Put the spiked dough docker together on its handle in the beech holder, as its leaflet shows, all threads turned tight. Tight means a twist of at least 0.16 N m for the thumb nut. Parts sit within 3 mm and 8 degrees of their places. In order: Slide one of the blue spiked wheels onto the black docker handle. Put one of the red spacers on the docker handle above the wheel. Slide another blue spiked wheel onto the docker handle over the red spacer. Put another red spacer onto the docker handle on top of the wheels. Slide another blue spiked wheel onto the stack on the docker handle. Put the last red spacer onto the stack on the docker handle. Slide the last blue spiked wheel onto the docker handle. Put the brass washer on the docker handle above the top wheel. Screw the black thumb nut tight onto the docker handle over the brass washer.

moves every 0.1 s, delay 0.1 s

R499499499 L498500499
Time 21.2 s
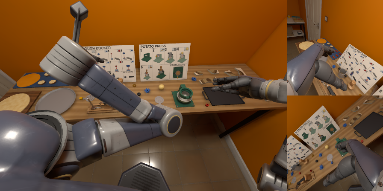C552 R569576327420550532554538575096t515488623i521606624m504606625r487607622l472604602e603607248 L443555342511565576596514474096t515512623i521394624m504394625r487393622l472396602e514583291 E519551

L498499499
L498496500502500501500
L497492501504500502500e496505504
L495488503505499503500e493506509
L493483504507499504500e490507513
L493478505510499506500e487510513
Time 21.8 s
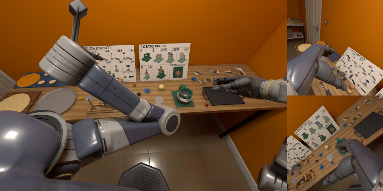C552 R569576327420550532554538575096t515488623i521606624m504606625r487607622l472604602e603607248 L442550344508560579595519476096t515512623i521394624m504394625r487393622l472396602e512584295 E519551

L494473505512499507500e484512515
L495470505513500509500e480513518
L496467505514501511500e477514520
L499465505514501512500e473516520
L503464505514502514500e469517519
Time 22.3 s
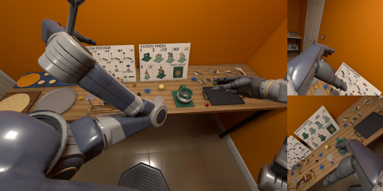C552 R569576327420550532554538575096t515488623i521606624m504606625r487607622l472604602e603607248 L440531348498538592589543484096t515512623i521394624m504394625r487393622l472396602e500591305 E519551

L507465504514503515500e465519519
L512468505514505516500e462520516
L518472506512506517500e459521514
L522478507510508518500e456521511
L526485509508510517500e454520507
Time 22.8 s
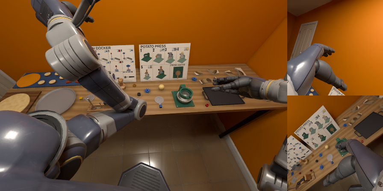C552 R569576327420550532554538575096t515488623i521606624m504606625r487607622l472604602e603607248 L449514352499516599568572489096t515512623i521394624m504394625r487393622l472396602e479601314 E519551

L529492509506511515500e453517505
L530498509504512512500e453513503
L531503509502513510500e452509502
L531510510499514508500e452506500
L529519512495513507500e453504498
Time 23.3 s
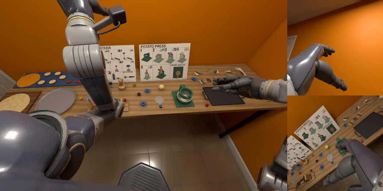C552 R569576327420550532554538575096t515488623i521606624m504606625r487607622l472604602e603607248 L465513357516511598548586482096t515512623i521394624m504394625r487393622l472396602e453607316 E519551

L525528513492512506500e453503494
L522537514489512505500e454503490
L518544514486511504500e456502487
L512550513483509502500e458501484
L507554511481508500500e461500481
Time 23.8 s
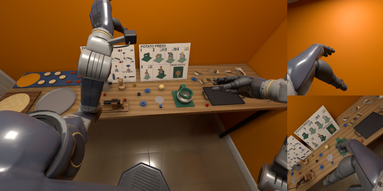C552 R569576327420550532554538575096t515488623i521606624m504606625r487607622l472604602e603607248 L479537366536536586533581452096t515512623i521394624m504394625r487393622l472396602e429608309 E519551

R499500499 L503558508479506499500e464500479
L499559505479504499500e467500477
L495559502479503497500e471500476
L493558498478502496500e474500477
L491555494478500495500e477499478
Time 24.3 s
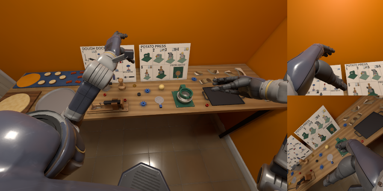C552 R569576327420550532554538575096t515488623i521606624m504606625r487607622l472604602e603607248 L479568368544562566532558425096t515512623i521394624m504394625r487393622l472396602e412609296 E519551

L490551491479499495500e480498478
L491547489481498495500e483499479
L491543488483498494500e487499479
L492538487484497494500e489499482
L493532487485497495500e491498486
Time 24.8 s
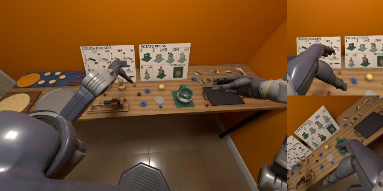C552 R569576327420550532554538575096t515488623i521606624m504606625r487607622l472604602e603607248 L474596362551576542539523411096t515512623i521394624m504394625r487393622l472396602e403609283 E519551

L494527487488498496500e493498488
L495521489490498497500e494499490
L496516491492498497500e496499493
L498511493495498498500e497499495
L499506495497499499500
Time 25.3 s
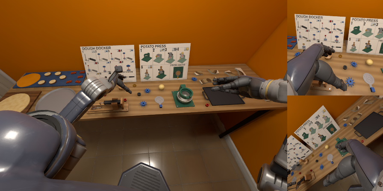C552 R569576327420550532554538575096t515488623i521606624m504606625r487607622l472604602e603607248 L472609356555578528545501410096t515512623i521394624m504394625r487393622l472396602e401609277 E519551

hold
hold
hold
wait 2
L499499498
hold
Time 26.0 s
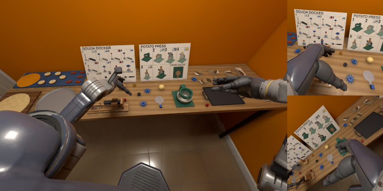C552 R569576327420550532554538575096t515488623i521606624m504606625r487607622l472604602e603607248 L472610356555579527545500410096t515512623i521394624m504394625r487393622l472396602e400609276 E519551

hold
hold
B501499502
L500499499 B504496510
B508491523
B513487535
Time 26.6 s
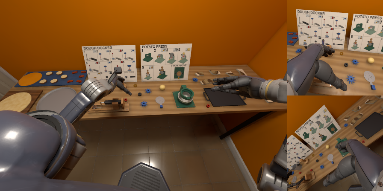C552 R570576327420550533554538575096t515488623i521606624m504606625r487607622l472604602e604607249 L472609356555579527545500410096t515512623i521394624m504394625r487393622l472396602e401609277 E519551

B517483546
B521479555
B524476563
B527474569
B528473573
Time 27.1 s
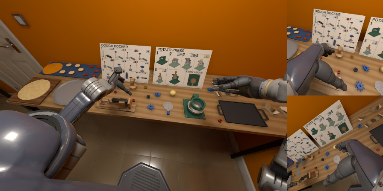C552 R569576327420550532554538575096t515488623i521606624m504606625r487607622l472604602e601607245 L472609356555579527545500410096t515512623i521394624m504394625r487393622l472396602e400609279 E519551

B529473575
B529473574
B528474571
B525476567
B522478560
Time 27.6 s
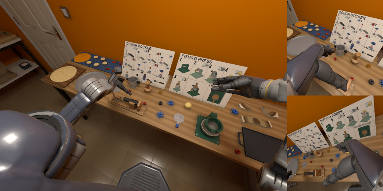C552 R569577327420550532554538575096t515488623i521606624m504606625r487607622l472604602e602607248 L472609355555579527545500410096t515512623i521394624m504394625r487393622l472396602e400609276 E519551

B519481551
B516484541
B511488530
B506493518
hold
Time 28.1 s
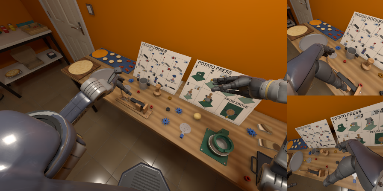C552 R569577327420550532554538575096t515488623i521606624m504606625r487607622l472604602e602607248 L472609355555579527545500410096t515512623i521394624m504394625r487393622l472396602e400609276 E519551

hold
hold
hold
hold
hold
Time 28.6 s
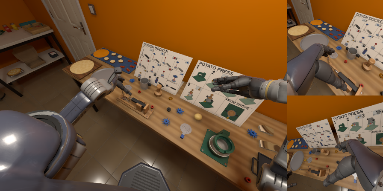C552 R569576327420550532554538575096t515488623i521606624m504606625r487607622l472604602e603607248 L472609356555579527545500410096t515512623i521394624m504394625r487393622l472396602e401609277 E519551

hold
hold
hold
E492494
E478484
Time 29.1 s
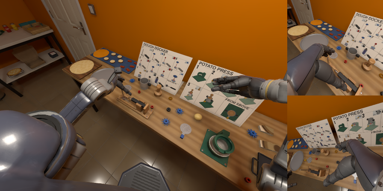C552 R569576327420550532554538575096t515488623i521606624m504606625r487607622l472604602e603607249 L471609355555579528545500411096t515512623i521394624m504394625r487393622l472396602e400609276 E519551

E468476
E472479
hold
hold
hold
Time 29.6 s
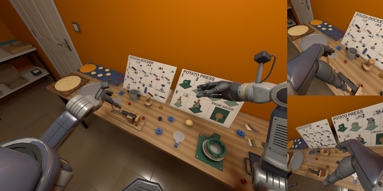C546 R556578334416550522544538581096t515488623i521606624m504606625r487607622l472604602e600609260 L456611350551579534556500417096t515512623i521394624m504394625r487393622l472396602e395611262 E511546

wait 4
Li499500500m500504500
Li498500500m500524497r500516501l500505502
Li496500500m501550480r500544493l502529507
Li495500500m502554456r502562465l506558491
Lm502533457r503547448l507558463
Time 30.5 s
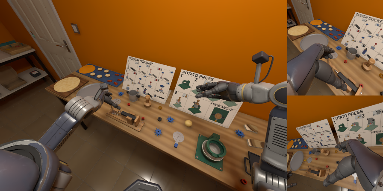C546 R556578334416550522544538581096t515488623i521606624m504606625r487607622l472604602e600609260 L456611350551579534556500417083t515512623i518395624m505434614r487426619l473415608e395611262 E511546

Lm501512474r502519458l505532455
Lr501503482
Lm500501495l500499487
L501500499t500498501i500502501r500500495
L506504497t500490501i500511501
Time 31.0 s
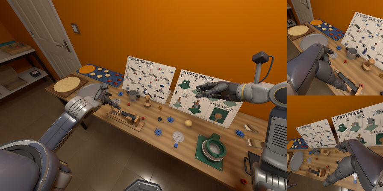C546 R556578334416550522544538581096t515488623i521606624m504606625r487607622l472604602e600609260 L456611350551579534556500417071t515512623i515397625m506456575r490460570l479461561e395611262 E511546

L514510493499499501500t500488501i500512501
L524517489499499502500t500487501i500512496r500500499
L533523487498499503500i500510489e517512512
L537526485497498504500i500505493e521512518
L539528484497497505500t500499497i500503493e526514519
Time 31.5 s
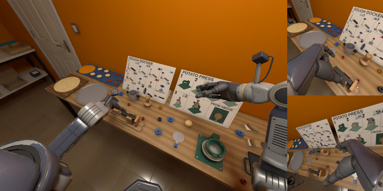C546 R556578334416550522544538581096t515488623i521606624m504606625r487607622l472604602e600609260 L470622344547582533558500418045t515496625i515416617m506456574r490460566l479461560e403617267 E511546

L539530484497497505500t500495493e529515518
L539530484497498504500t500495492e531515516
L539529484497499503500t499497493e532514511
L539529485498499502500t500497496i500501500e532513506
L539530486t500493501i500507499m500500498r500500499l500499498e530512502
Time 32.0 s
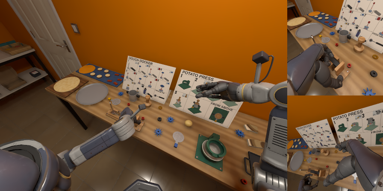C546 R556578334416550522544538581096t515488623i521606624m504606625r487607622l472604602e600609260 L490637337540587530561500420039t515491617i515418614m506456574r490460566l479461560e420625274 E511546

L538531486500500501500t500499497i499500500m500501500r500501500l500499500e529511500
L537531487t500497499i500502499r500500499l500500499e528509498
L536531488t500503498i500496500m500500501r500500501l500500501e527507499
L531528490500500499500t500502498e522504502
L525523493
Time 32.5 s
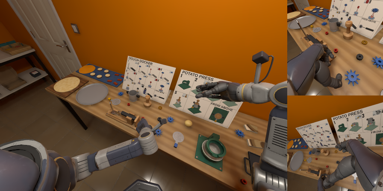C546 R556578334416550522544538581096t515488623i521606624m504606625r487607622l472604602e599609260 L511655330538587530561500421035t515488615i515419614m506457574r490460566l478461559e435629274 E511546

L518518496
L511513499
L504507500
hold
L499500499
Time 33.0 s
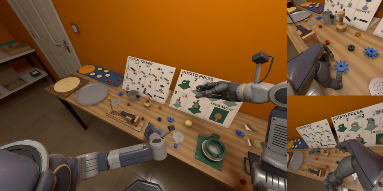C546 R556578334416550522544538581096t515488623i521606624m504606625r487607622l472604602e599609260 L518662329539587530561500421037t515489613i515418614m506456574r490460566l478461560e439629276 E511546

hold
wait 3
L498499500
hold
hold
L504506502
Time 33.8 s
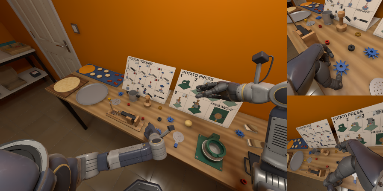C546 R556578334416550522544538581096t515488623i521606624m504606625r487607622l472604602e599609260 L518662330539587530561500421037t515489613i515418614m506456574r490460566l478461560e439629276 E511546

L508513506
L509517506
L507518505
L504514503
L501508500
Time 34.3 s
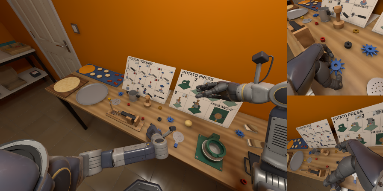C546 R556578334416550522544538581096t515488623i521606624m504606625r487607622l472604602e599609260 L522670332539587530561500421037t515489613i515418614m506456574r490460566l478461560e442629279 E511546

L499505499
hold
Lt498500501
Li499500501
Lt499496496i500504495
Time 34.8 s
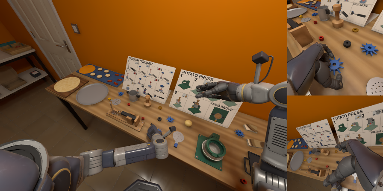C546 R556578334416550522544538581096t515488623i521606624m504606625r487607622l472604602e600609261 L522671333540587530561500421037t516489612i515418613m506456574r490460566l478461560e442629279 E511546

Lt500488494i501512494
Lt500488495
Lt501491497i501508498
Lt500499498i500499499m500500501r500500499l501500499
Lt500494498i501504498m500500498r500500497l501500498
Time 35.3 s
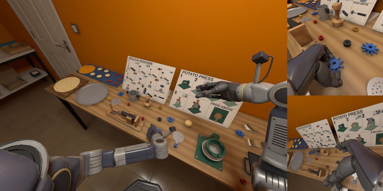C546 R556578334416550522544538581096t515488623i521606624m504606625r487607622l472604602e600609260 L522672333539587530561500421025t517481607i516426608m506456573r490460566l479461560e443629279 E511546

L500500499t500491497i501507497m500500497l501500497
L499494499m500500497r500500497e500498505
L498486499m500500497r500500497l501500497
L495475500m500500497r500500497
L490466502500499500500t500494499m500500497r500500497l500500498
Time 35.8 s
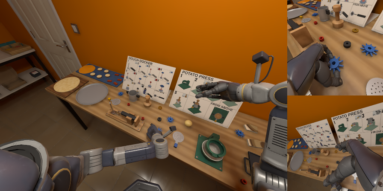C546 R556578334416550522544538581096t515488623i521606624m504606625r487607622l472604602e599609260 L521666333539587530561500421023t517479606i516426607m506456568r490460562l479461555e442628279 E511546

L482460505t500493499m500500497r500500497l500500498e491498504
L475459507500499500500e487497502
L467463509500498500500i501508498m500500497r500499497l500499498e483499496
L462468511e480500492
L457474512501498500500e478500488
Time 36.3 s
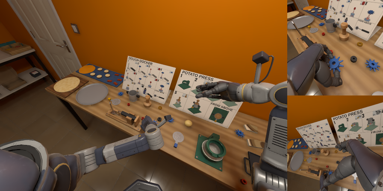C546 R556578334416550522544538581096t515488623i521606624m504606625r487607622l472604602e599609260 L507645337538587531563500422023t516479606i516427607m506456564r490460558l479460552e434628278 E511546

L455478513501498500500m500499499r499499499l500499499e477499486
L454483514500498500500e477498485
L452486514500498501500e476496486
L451489514500498501500r500498499l500499499e475495486
L451491515500497500500e476494486
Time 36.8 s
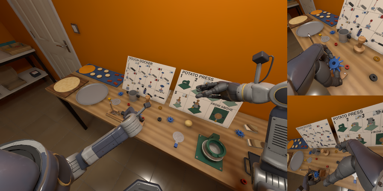C546 R556578334416550522544538581096t515488623i521606624m504606625r487607622l472604602e600609260 L484637345537587532565500424023t516479606i516427608m506455563r490459557l478459552e420626269 E511546

L451492515500497500500e477493486
L451493514500498500500e477491486
L451494515500498500500e478490487
L451494515500498500500e480490489
L451496515500498500500e481490490
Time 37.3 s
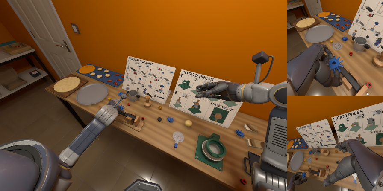C546 R556578334416550522544538581096t515488623i521606624m504606625r487607622l472604602e600609260 L457633353536587533568500427023t516479606i516427608m506455563r490457556l478458551e408622262 E511546

L453497515501498500500e483490492
L460499514
L469502512500499501500
L480506509
L489508506
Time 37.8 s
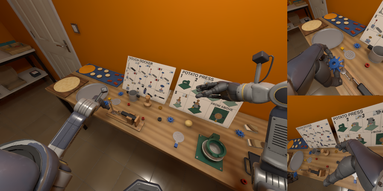C546 R556578334416550522544538581096t515488623i521606624m504606625r487607622l472604602e600609260 L434633362535587534570500429023t516479606i516427608m506455563r490457556l478458551e402617259 E511546

hold
hold
L500500499
L500500499
hold
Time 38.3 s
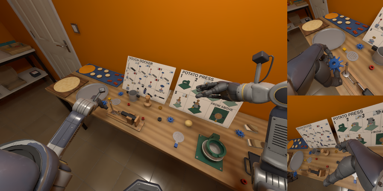C546 R556578334416550522544538581096t515488623i521606624m504606625r487607622l472604602e600609260 L433635363535587534570500429023t516479606i516427608m506455563r490457556l478458551e402618258 E511546

hold
L501499499
L502499499
hold
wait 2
L504499502499500502500
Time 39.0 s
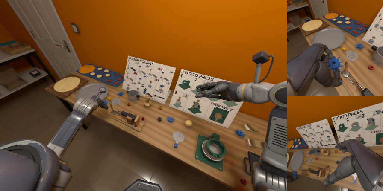C546 R556578334416550522544538581096t515488623i521606624m504606625r487607622l472604602e600609260 L434635363535587535570500429023t516479606i516427608m506455563r490457556l478458551e402618258 E511546

L509499506498500505500
L511499509497500507500
L512500510497500508500e498490530
L511500510498500506500
L510500507499500503500
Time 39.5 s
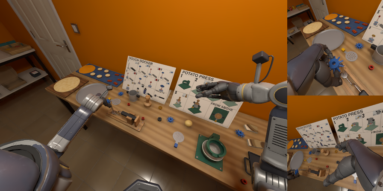C546 R556578334416550522544538581096t515488623i521606624m504606625r487607622l472604602e600609260 L438635367525592530570505429023t516479606i516427608m506455563r490457556l478458551e402614271 E511546

L506501504
L503502502
L501503500500500500500
L501503499
L500504499
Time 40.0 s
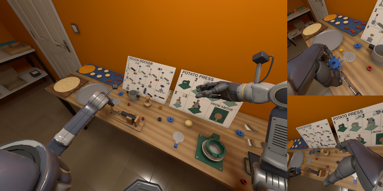C546 R556578334416550522544538581096t515488623i521606624m504606625r487607622l472604602e600609260 L441637369523593529570505429023t516479606i516427608m506455563r490457556l478458551e403614274 E511546

L500505499
L500507499
L500509499
L500512498
L500515498e502503496
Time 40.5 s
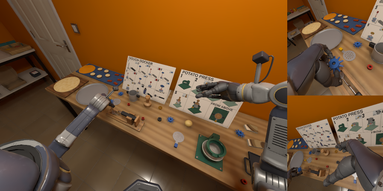C546 R556578334416550522544538581096t515488623i521606624m504606625r487607622l472604602e600609260 L441641369523593530570505429023t516479606i516427608m506455563r490457556l478458551e404616271 E511546

L500520499e502503495
L500525499
L500528499
L500530499
L500528499e506506494
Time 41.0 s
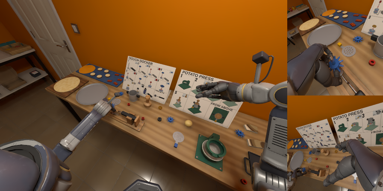C546 R556578334416550522544538581096t515488623i521606624m504606625r487607622l472604602e600609260 L441656369523593529570505429022t516478606i517428607m506455563r490457556l478458551e407620267 E511546

L500524499t501493498i501507498e504504497
L500518499e504503498
L500514499
L500509499
L500506499
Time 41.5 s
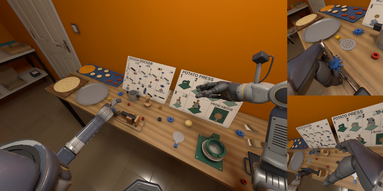C546 R556578334416550522544538581096t515488623i521606624m504606625r487607622l472604602e600609260 L441665369523593529570505429021t517477606i517428607m506455563r490457556l478458551e409621266 E511546

hold
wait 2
Lt500495499i501507498m500500501r500500501l500501501
Lt500499500i500502499m500501505r500502503l501502502
Lt498505501i500497500m500502508r500501505l501501505
Lt499506501i499495500m500500506r500501505l501502505
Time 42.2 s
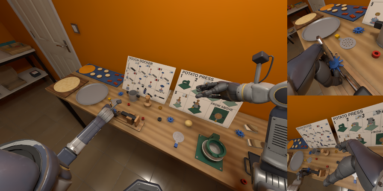C546 R556578334416550522544538581096t515488623i521606624m504606625r487607622l472604602e600609260 L441666369523593529570505429023t516479606i517427607m506457569r490459560l479460554e409621265 E511546

Lt499507501i499494500m500500506r500501504
Li499495500m500500504r500500502l500500502
Lt500501500r500500502l500500502
Lr500500502
L499496499i500501500r500500502l500500502
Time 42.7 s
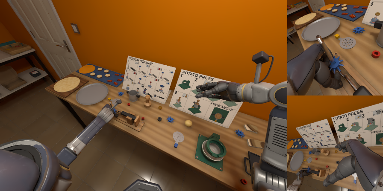C546 R556578334416550522544538581096t515488623i521606624m504606625r487607622l472604602e600609260 L441666369523593529570505429031t516484607i516421607m506457574r490459564l478461558e410622265 E511546

L499489498r500500502
L498479497
L495469495500499500500r500501501e491494503
L491460491500496499500e490492502
L489455488501494499500e491493501
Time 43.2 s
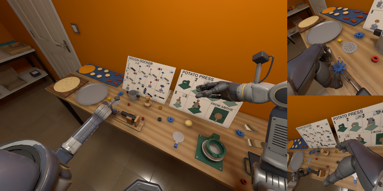C546 R556578334416550522544538581096t515488623i521606624m504606625r487607622l472604602e600609260 L439652367523592530572505431030t516484607i516422607m506457574r490460566l478460559e406619265 E511546

L495454492501492498500e495493511
L506455501500491498500e499491529
L520463512500490498500e507489545
L532475523501489498500e516487554
L539487528502489498500e524486554
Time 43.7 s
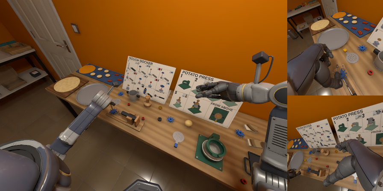C546 R556578334416550522544538581096t515488623i521606624m504606625r487607622l472604602e600609260 L445632371520591536583503445030t516484607i516422607m506457574r490460566l478460559e408614283 E511546

L541498529502489498500e530487548
L537512526502489498500e533492536
L530527521502489498500e532499523
L522538515502490498500e528504512
L514545509502491498500e523507504
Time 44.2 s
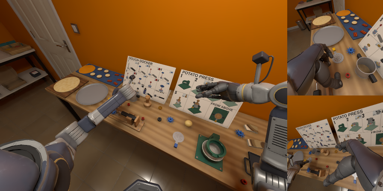C546 R556578334416550522544538581096t515488623i521606624m504606625r487607622l472604602e600609260 L463641385516589542593501464030t516484607i516422607m506457574r490460566l478460559e425611300 E511546

L508544505502493498500e518507500
L504539502502495499500e513506498
L501529500501496499500
L500520498
L499512499
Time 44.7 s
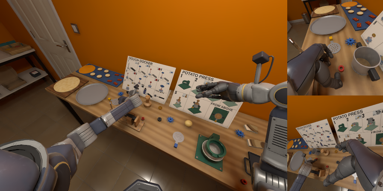C546 R556578334416550522544538581096t515488623i521606624m504606625r487607622l472604602e600609260 L465660387513588545596500473030t516484607i516422607m506457574r490460566l478460559e431614299 E511546

hold
hold
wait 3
L499500498
hold
L499499499
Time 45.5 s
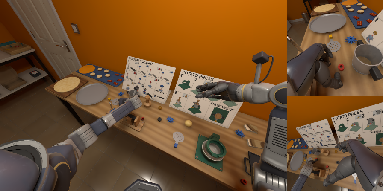C546 R556578334416550522544538581096t515488623i521606624m504606625r487607622l472604602e600609260 L465662387513588545596500472030t516484607i516422607m506457574r490460566l478460559e431615298 E511546

hold
hold
L501507504t501497499i501504500
L502514508t501495499i501505500
L503518509t501495500
L503518509t500497500
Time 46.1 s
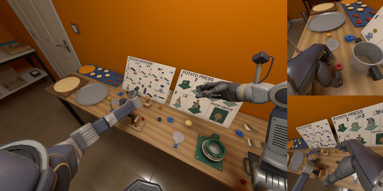C546 R556578334416550522544538581096t515488623i521606624m504606625r487607622l472604602e600609260 L466667390513588545596500472024t517480606i517426607m506457574r490460566l478460559e434614300 E511546

L502513506t500490498i501509497m500500498r500500498l501500498
L500507502t500501500i500502500m500500501r500499500l501501500
L499503499t501494498i501509497m500500498r500500498l500500499
Lt500504501i499496502m500500501r500500501l500500501
Ll500500501
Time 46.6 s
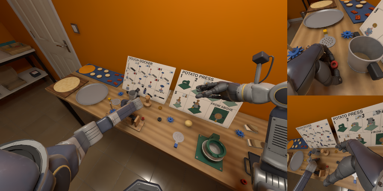C546 R556578334416550522544538581096t515488623i521606624m504606625r487607622l472604602e600609260 L466672392513588545596500472014t517474605i518434606m506457573r490460565l479461558e437614301 E511546

hold
L500499499500500501500t501497500i501505500
Lt501489500i501511500
Lt500498500i500502499
Lt500500501i500502500
